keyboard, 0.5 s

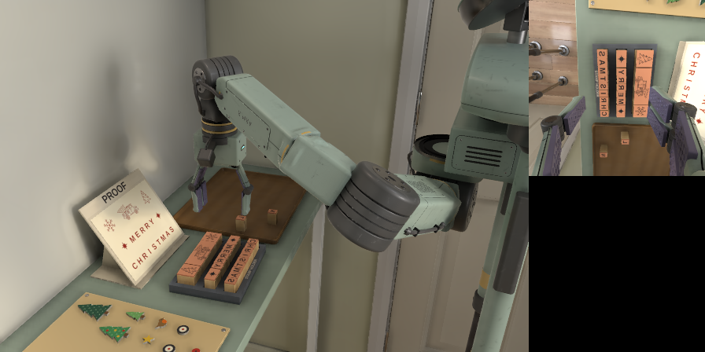R -78 461 865, 0 100 1, -96 0 27, 78. Base. Camera 633, 0 42 91, 100 0 0

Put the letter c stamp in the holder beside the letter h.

> a4 r5 s7 z11
